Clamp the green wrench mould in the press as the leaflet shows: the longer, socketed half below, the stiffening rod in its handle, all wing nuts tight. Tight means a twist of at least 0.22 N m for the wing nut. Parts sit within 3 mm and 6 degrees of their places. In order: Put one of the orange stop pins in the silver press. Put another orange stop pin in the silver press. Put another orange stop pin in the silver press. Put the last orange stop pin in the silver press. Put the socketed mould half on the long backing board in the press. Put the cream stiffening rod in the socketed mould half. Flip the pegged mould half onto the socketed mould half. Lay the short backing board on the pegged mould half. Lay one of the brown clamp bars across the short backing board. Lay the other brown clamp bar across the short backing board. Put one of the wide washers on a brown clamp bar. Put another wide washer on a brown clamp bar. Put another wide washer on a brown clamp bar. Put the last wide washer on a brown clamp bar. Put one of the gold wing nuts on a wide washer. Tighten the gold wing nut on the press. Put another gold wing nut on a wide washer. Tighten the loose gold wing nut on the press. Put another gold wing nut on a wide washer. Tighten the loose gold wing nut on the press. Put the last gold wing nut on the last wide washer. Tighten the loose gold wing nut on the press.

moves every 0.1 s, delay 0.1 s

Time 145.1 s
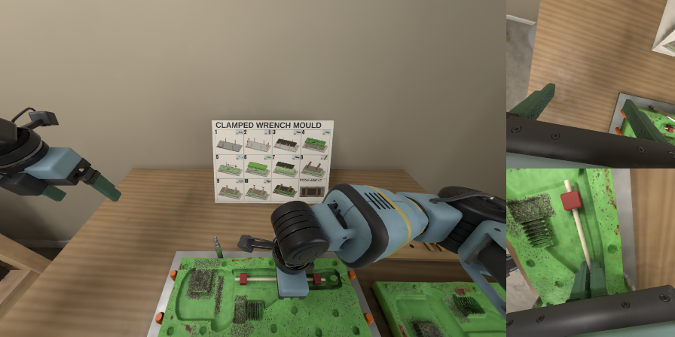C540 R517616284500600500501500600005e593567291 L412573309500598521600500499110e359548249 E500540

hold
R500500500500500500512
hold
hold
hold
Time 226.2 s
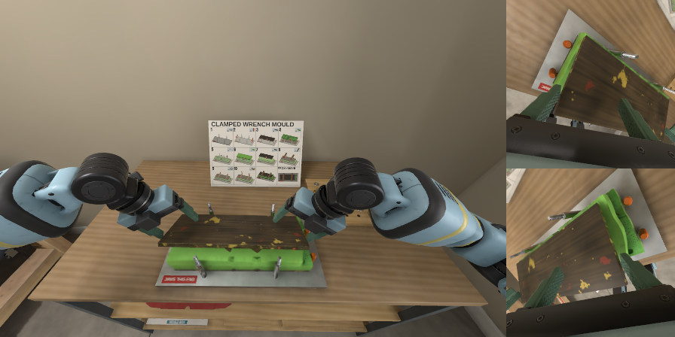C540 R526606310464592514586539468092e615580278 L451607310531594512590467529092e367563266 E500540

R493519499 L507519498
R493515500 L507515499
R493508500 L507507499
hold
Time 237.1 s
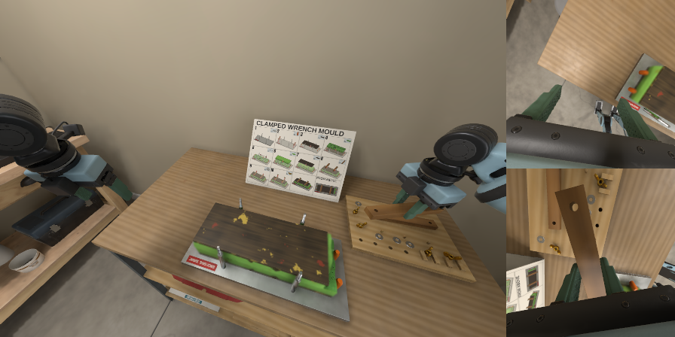C540 R601600320501600501513501401031e637563254 L411583318500598521600500499090e360551254 E500540

R436500491500481500500e482501530
R437499491500482501500e481494532
R437500491500482501500e476494535
R437499491500482501500e471493537
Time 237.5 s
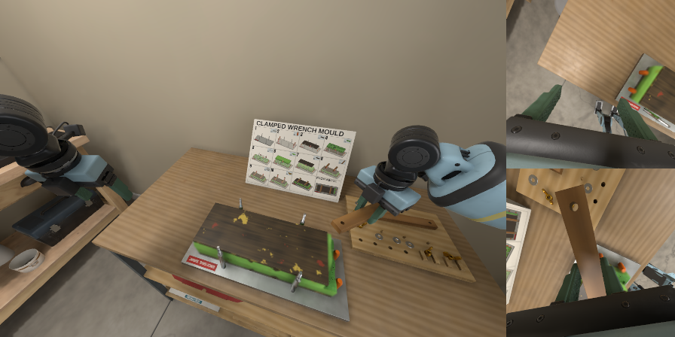C540 R573600316501600501540500408031e629564268 L411583318500598521600500499090e360551254 E500540

R436499491500481501500e467489537
R436500491500481500500e461491537
R437500491500482500500e457492535
R438501491499482501500e454489533
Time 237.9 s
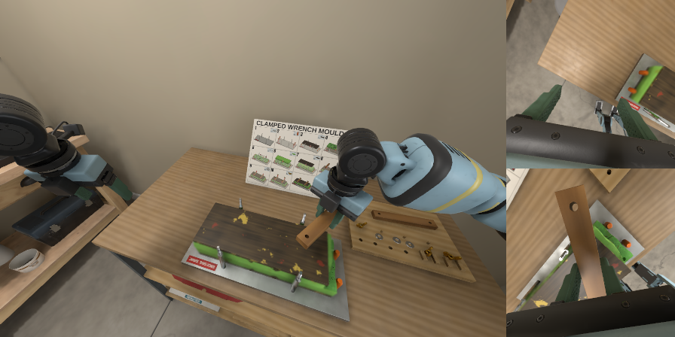C540 R545600313500600501564501424031e614561284 L411583318500598521600500499090e360551254 E500540

R438500491500482501500e450492530
R438500491500482501500e445498526
R436502491500482501500e442500521
R438503491500482500500
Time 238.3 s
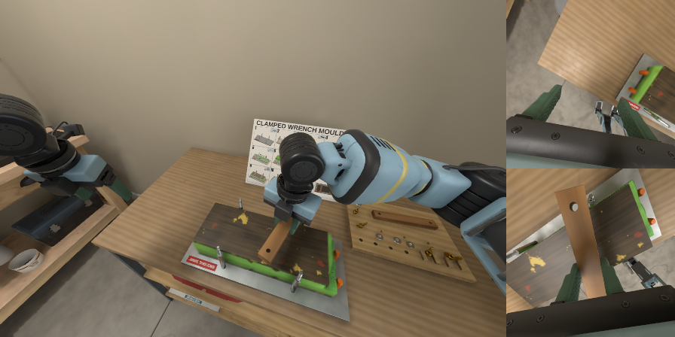C540 R517600308500600500583500444031e592558298 L411583318500598521600500499090e360551253 E500540

R444503492501483500500
R452504493501486501500
R466503495500491501500
R480502497500494501500
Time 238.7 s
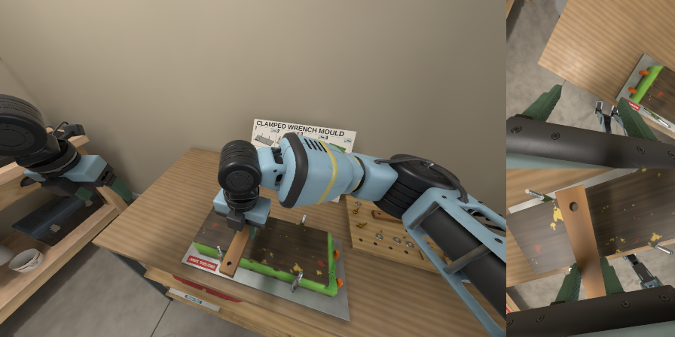C540 R492601305500600501594500467031e568558303 L411583318500598521600500499090e360551253 E500540

R492501499
R498500500
hold
hold
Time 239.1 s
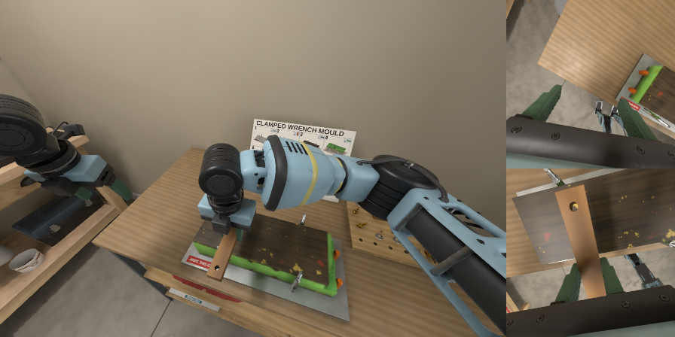C540 R487602304499600501596501472031e563558303 L411583318500598521600500499090e360551253 E500540

R499502507
R497504515
R495507522
R494508527
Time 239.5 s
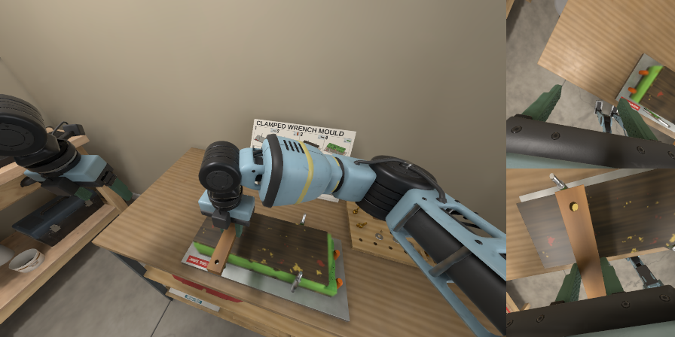C540 R486603309499600500596501472031e562559303 L411583318500598521600500499090e360551253 E500540

R495508528
R495508525
R497509516
R499510507e497500500
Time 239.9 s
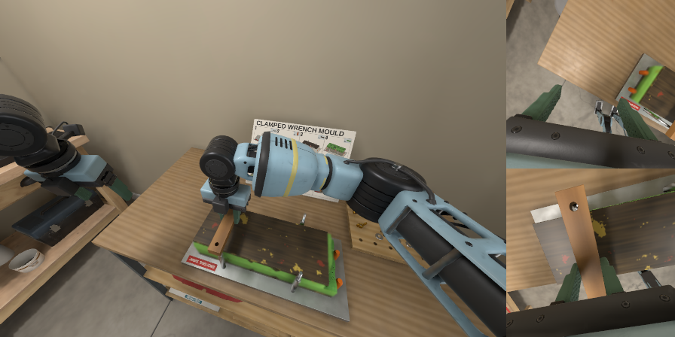C540 R484607320499600500596501471031e559560303 L411583318500598521600500499090e360551253 E500540

R499510502
R500508501
R500506500
R500502500
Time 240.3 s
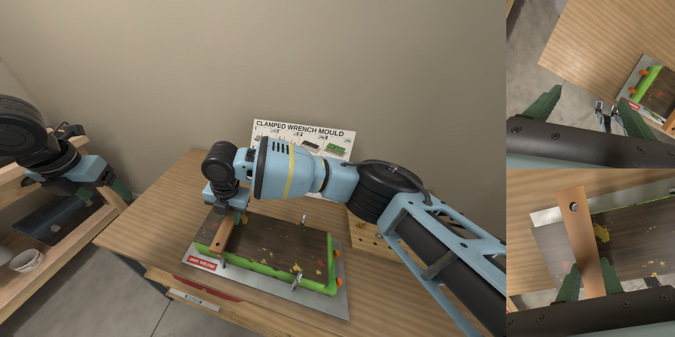C540 R483611321499600501596501472031e558561303 L411583318500598521600500499090e360551254 E500540

hold
hold
R500504500
R500510500
R500514500
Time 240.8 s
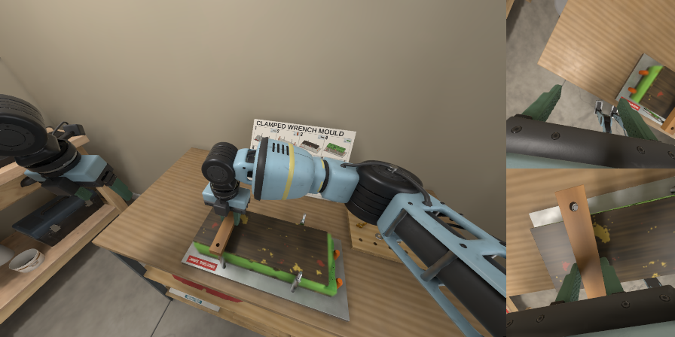C540 R483612321499600501596501471031e558561303 L411583318500598521600500499090e360551254 E500540

R500515500
R500514500
R500511500
R500506500
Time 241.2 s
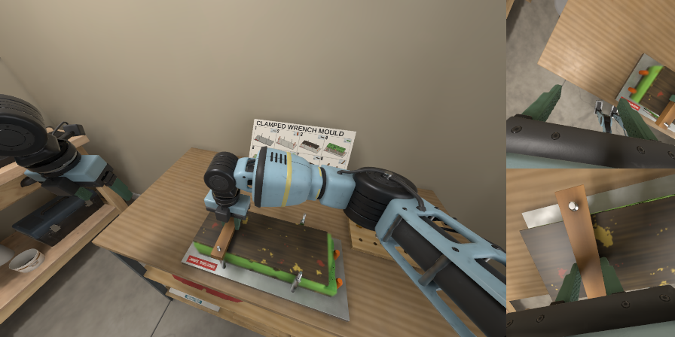C540 R483619321499600500596501471031e558565302 L411583318500598521600500499090e360551253 E500540

hold
hold
R500503500500500500513
hold
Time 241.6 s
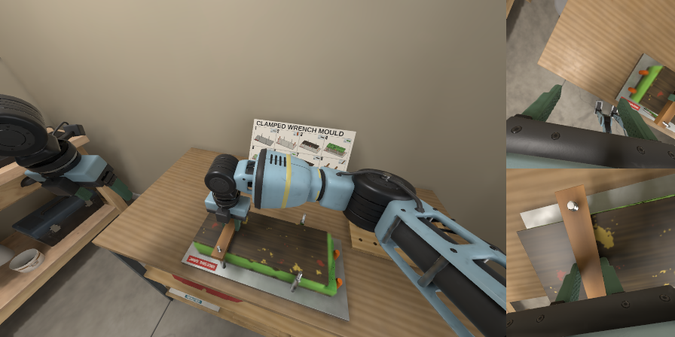C540 R483619321499600501596501471032e558566302 L411583318500598521600500499090e360551254 E500540

hold
hold
R500499500
R500493500
R500484500
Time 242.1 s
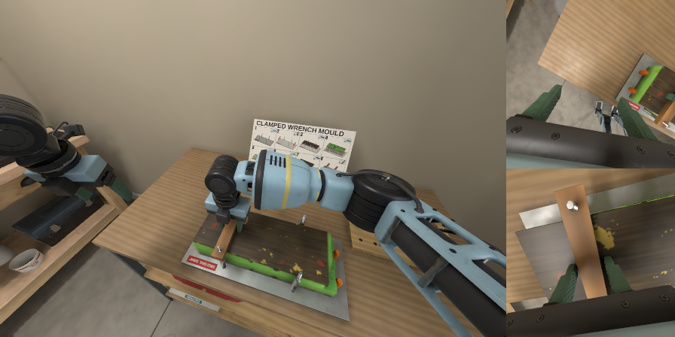C540 R483620321499600500596501471044e558566302 L411583318500598521600500499090e360551253 E500540

R500474500
R502468501500501500503
R510472502500503499500
R521481503500506499500e519488502
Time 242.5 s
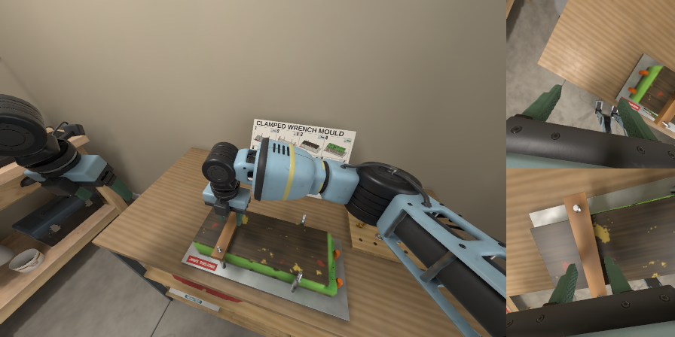C540 R484610321499600501596501471047e559561303 L411583318500598521600500499090e360551253 E500540

R537489505499511500500e535493501
R550493508499514500500e547498497
R557496508500516500500e552500493
R560496509500518500500e554500489
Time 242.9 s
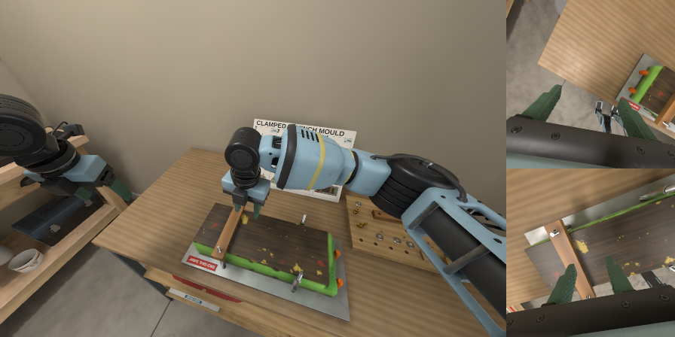C540 R499603323500600500590500457047e573558302 L411583318500598521600500499090e360551253 E500540

R562499509499518500500e553501485
R561500509499517500500e550500482
R561500509500517500500
R562500509500518499500
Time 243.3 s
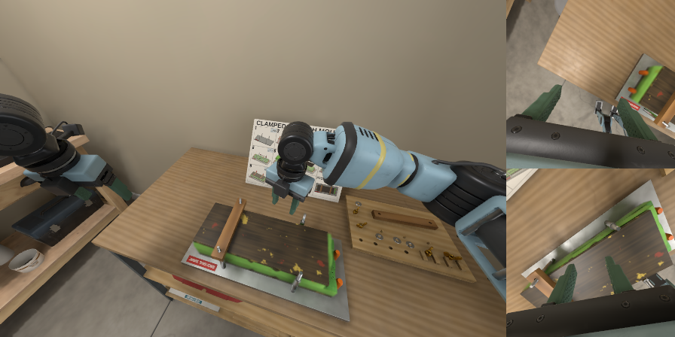C540 R526602327499600500576501434047e596558296 L411583318500598521600500499090e360551253 E500540

R562500509499518499500
R562501509499518500500
R562500509500518500500e534496473
R561500509500518499500e530494473
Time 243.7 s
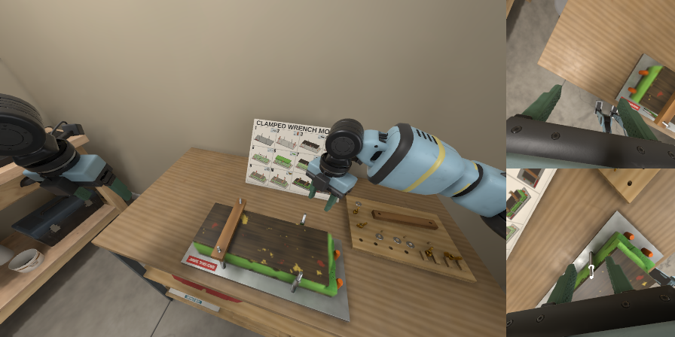C540 R553602331499600500555500416047e615558285 L411583318500598521600500499090e360551253 E500540

R561500509500518499500e525495475
R561501509500517499500e522497476
R561501509500517500500e519497478
R562501510500518500500
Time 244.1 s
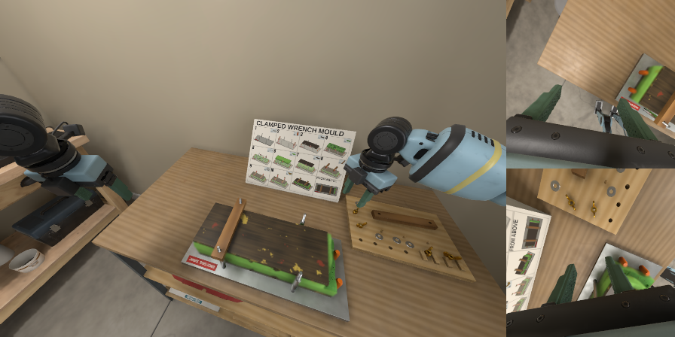C540 R581603335500600500530500405047e627556273 L411583318500598521600500499090e360551253 E500540

R561505510500518499500
R560511509500517499500
R559517509500517499500
R557521508500516500500
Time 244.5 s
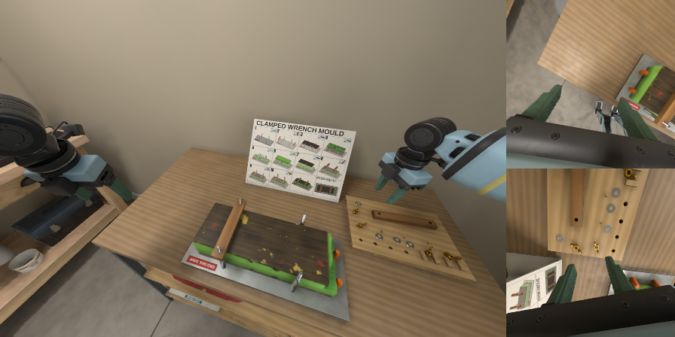C540 R611606339500600500500500400047e633557265 L411583318500598521600500499090e360551253 E500540

R550523507500514500500
R542523506500512499500e498503502
R529518505501508499500
R517511503501505499500
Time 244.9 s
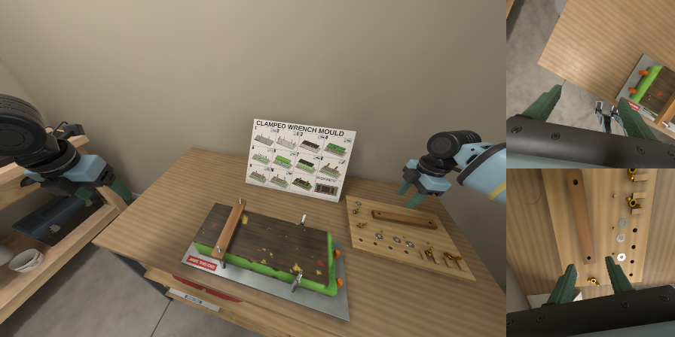C540 R630615341499600499481499402047e632558265 L411583318500598521600500499090e359551253 E500540

R506506501
hold
hold
R499507500500500500497
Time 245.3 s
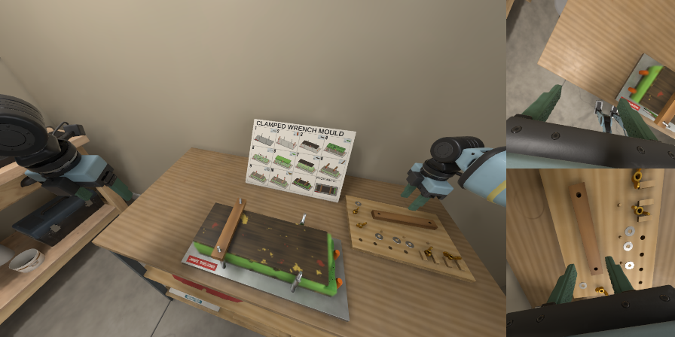C540 R635618342500600500477500403047e632559265 L411583318500598521600500499090e360551253 E500540

R499516500
R499529500
R499538499
R499538499
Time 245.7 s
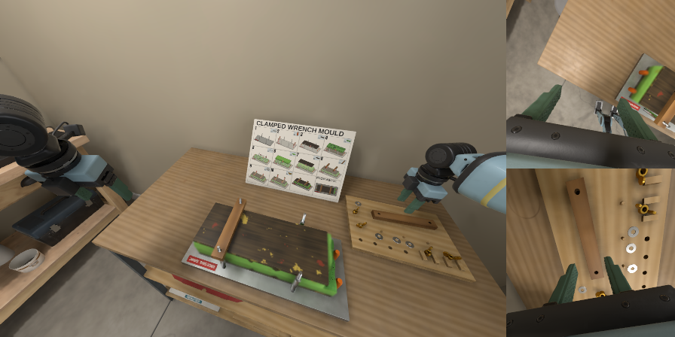C540 R634625342500600500477500403044e631562266 L411583318500598521600500499090e360551254 E500540

R499531500
R499524500
R500518500
R500510500
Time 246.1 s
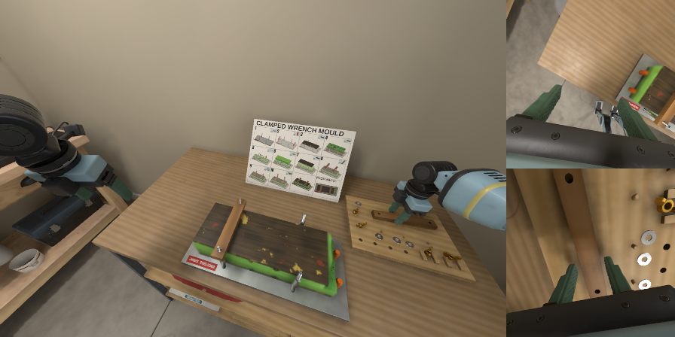C540 R634639342500600500477500403044e629568267 L411583318500598521600500499090e360551253 E500540

hold
hold
R500500499500500499460
R500500499500500499460
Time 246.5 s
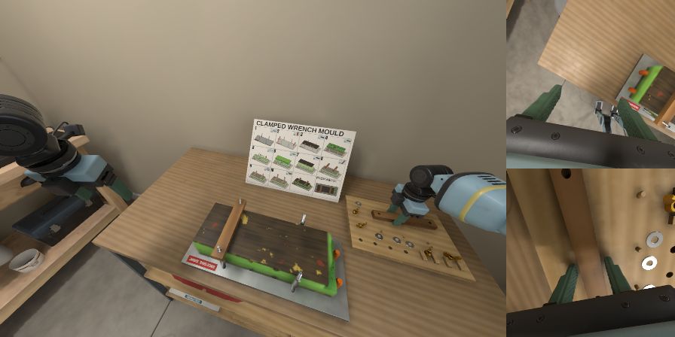C540 R634642342500600500477500403044e628569268 L411583318500598521600500499090e360551254 E500540

R500500500500500500464
hold
hold
hold
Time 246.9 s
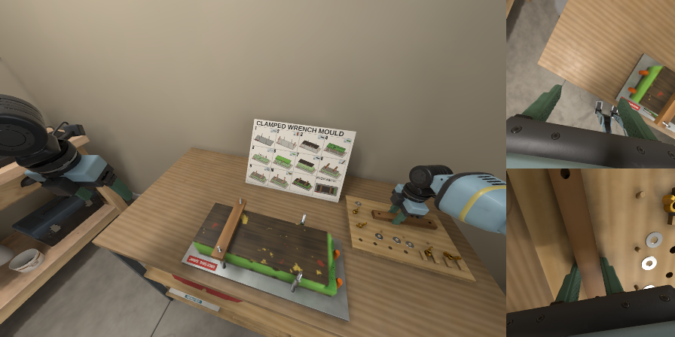C540 R634642342500600500477500403031e628569267 L411583318500598521600500499090e360551254 E500540

R500493500
R499485499
R493477496500497500500e508487493
R484474492500493500500e511485489
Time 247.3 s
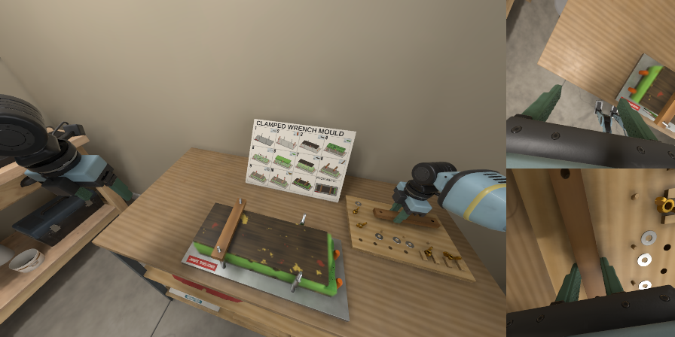C540 R633638341500600500477500403031e629568266 L411583318500598521600500499090e359551253 E500540

R470477484500487500500
R457482476499481501500
R450483472499477501500
R448483471500476501500
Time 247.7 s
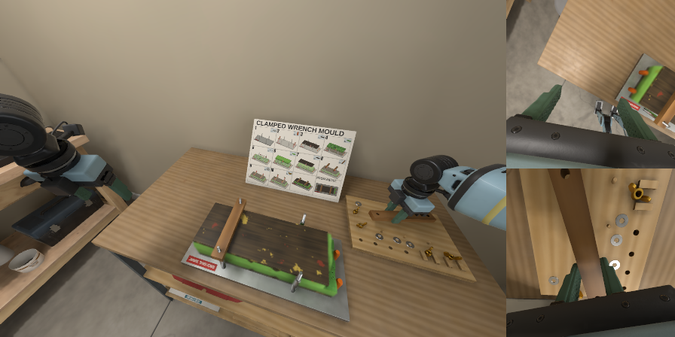C540 R618628333501600500500500400031e635562260 L411583318500598521600500499090e360551253 E500540

R446483470500476501500
R446482470499476501500
R446482470499475500500e499494504
R446483471499475500500
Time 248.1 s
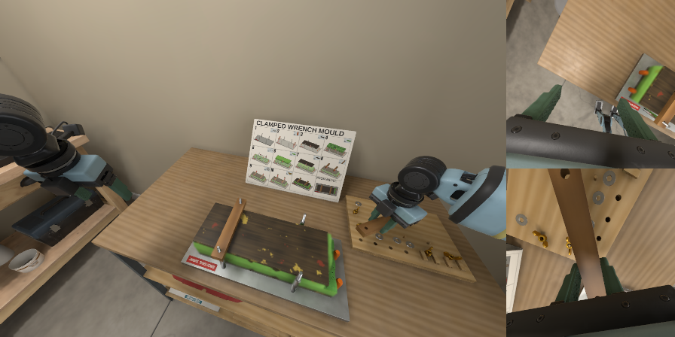C540 R595620321500600501536500407031e637561256 L411583318500598521600500499090e360551253 E500540

R445482471499476501500
R445482471499476501500
R446482471500475500500
R445482470500475500500
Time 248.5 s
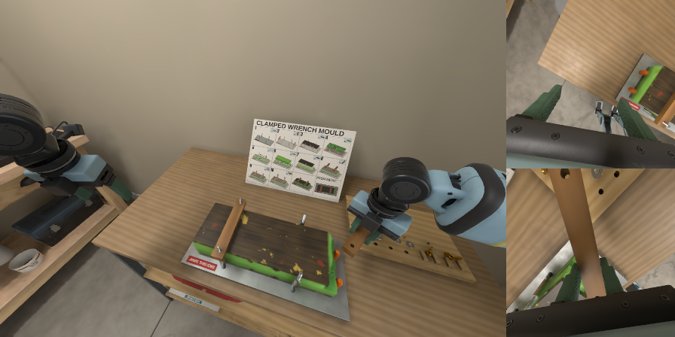C540 R568611306501600501571500430031e633560264 L411583318500598521600500499090e359551253 E500540

R445483470499476501500e476498533
R447483472499477501500e471496536
R453484475499479500500
R461487478500482500500
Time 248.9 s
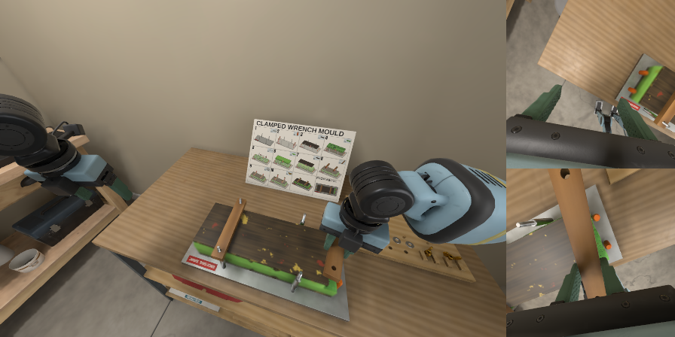C540 R548605295500600500589500455031e624559276 L411583318500598521600500499090e360551254 E500540

R472491485500487501500
R483495491500492501500
R492497496
R498499499500499500500
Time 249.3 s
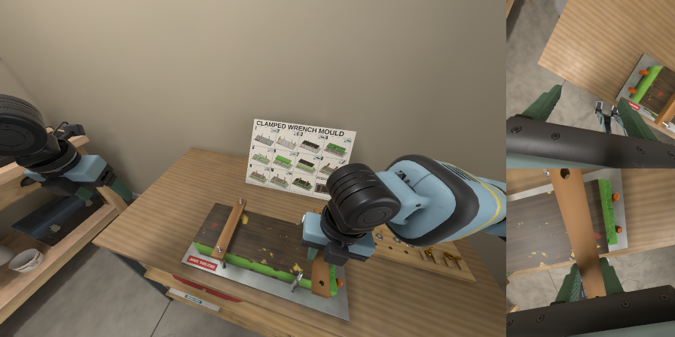C540 R537602289500600500596500472031e613559286 L411583318500598521600500499090e360551253 E500540

R500500500
hold
R500500501
R498502504
R495505508
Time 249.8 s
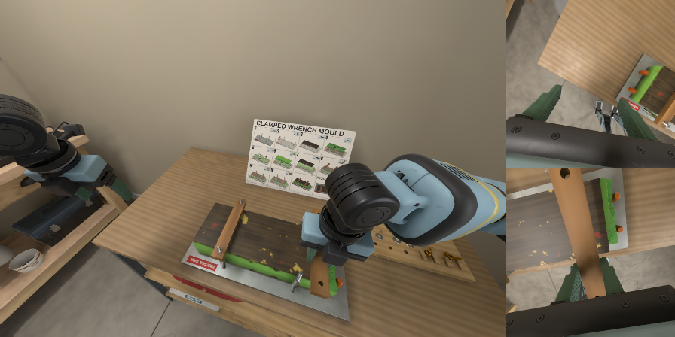C540 R537602290500600500596500472031e613559286 L411583318500598521600500499090e360551253 E500540

R492509514
R489511517
R490511516500501500500
R492510513
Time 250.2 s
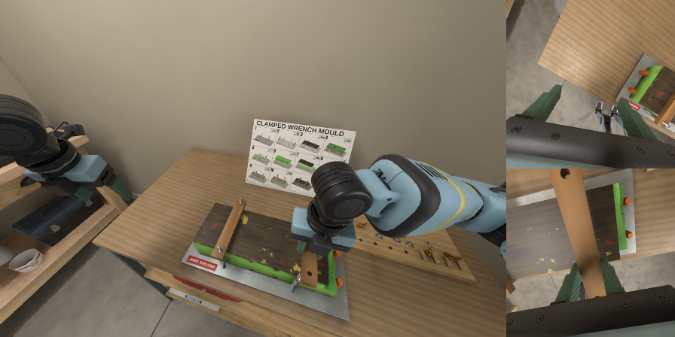C540 R533606296500600500596500472031e609561288 L411583318500598521600500499090e360551253 E500540

R496509507
R499509502
R500509500
R500507500
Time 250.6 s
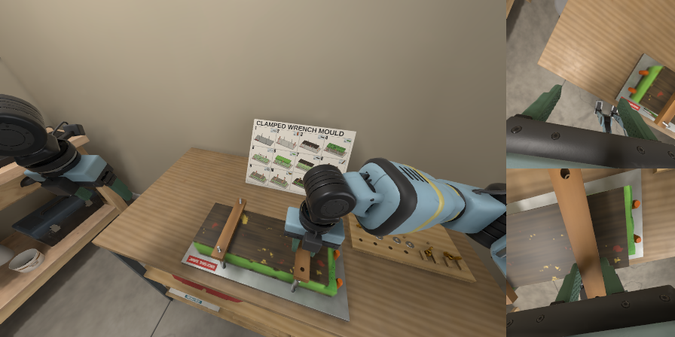C540 R531610298500600500596500471031e607563289 L411583318500598521600500499090e360551253 E500540

R500504500
hold
hold
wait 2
R500504500
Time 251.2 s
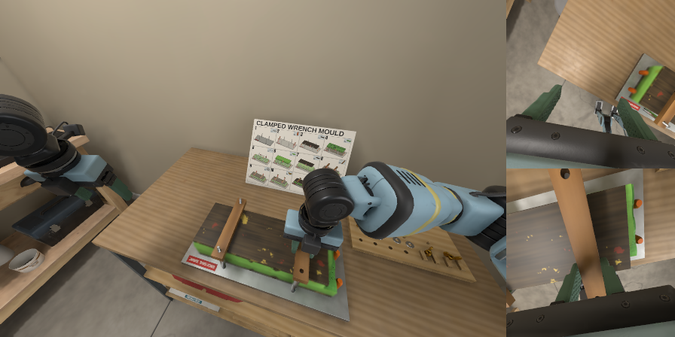C540 R531612298500600500596500471031e607565289 L411583318500598521600500499090e360551253 E500540

R500509500
R500514500
R500516500
R500514500e500504499
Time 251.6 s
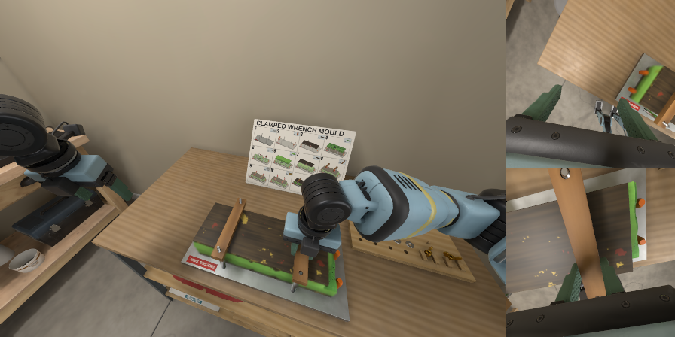C540 R531615298500600500596500471031e607567288 L411583318500598521600500499090e360551253 E500540

R500511500
R500506500
hold
hold
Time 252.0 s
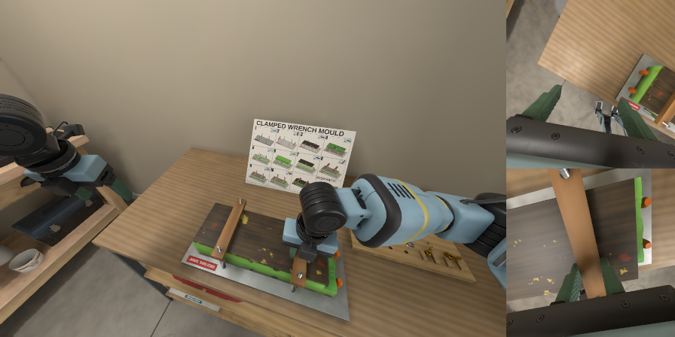C540 R531620299500600501596500471031e608568288 L411583318500598521600500499090e360551254 E500540

R500503499499500500513
hold
hold
hold
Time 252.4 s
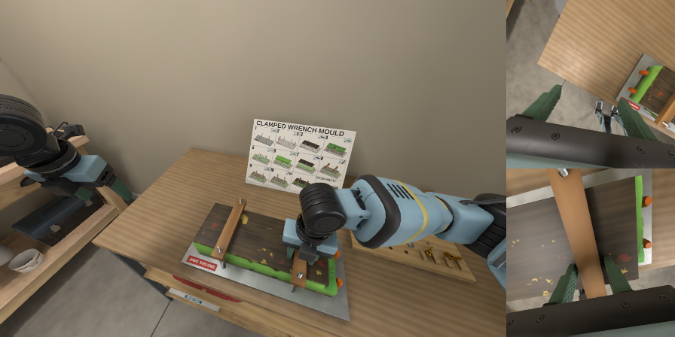C540 R531620298500600500596500471044e608568288 L411583318500598521600500499090e360551253 E500540

R500497500
R500490500
R500480501
R500470500
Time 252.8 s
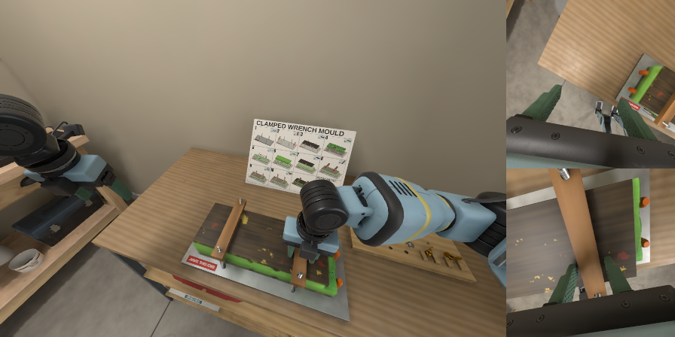C540 R531617298500600500596500471044e608567288 L411583318500598521600500499090e360551253 E500540

R505469502500500500490
R514475505
R528483509
R542489514
